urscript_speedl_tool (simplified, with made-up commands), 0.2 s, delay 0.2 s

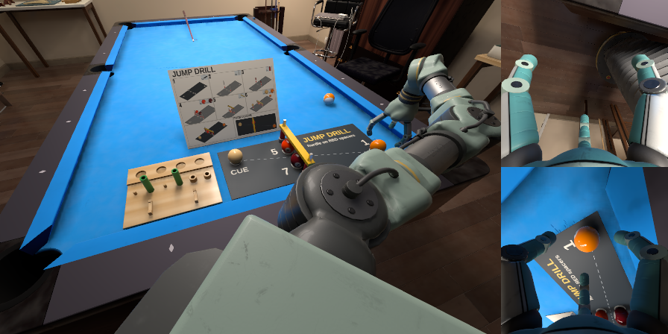R 512 458 597, 9 99 11, -66 14 -74, 96, tips 0 -55 147, 50 29 147, -48 27 147. L -444 329 -102, 0 100 0, 50 0 87, 142, tips 0 82 147, 71 -41 147, -71 -41 147. Base. Head -60 47. Camera 554, 0 73 68, 100 0 0

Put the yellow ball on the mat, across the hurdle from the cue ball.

right: speedl(in_tool([0.141, 0.086, -0.139, -0.26, -0.02, 0.00]), a=5)
right: rq_move(84)
right: set_thumb([0.000, 0.000, 0.000])
right: set_index([0.000, 0.000, 0.000])
right: set_middle([0.000, 0.000, 0.000])
left: speedl(in_tool([0.000, 0.000, 0.000, 0.00, 0.00, 0.00]), a=5)
left: rq_move(0)
left: set_thumb([0.000, 0.000, 0.000])
left: set_index([0.000, 0.000, 0.000])
left: set_middle([0.000, 0.000, 0.000])
set_base([0.000, 0.000, 0.00])
set_head([0.00, 0.00])
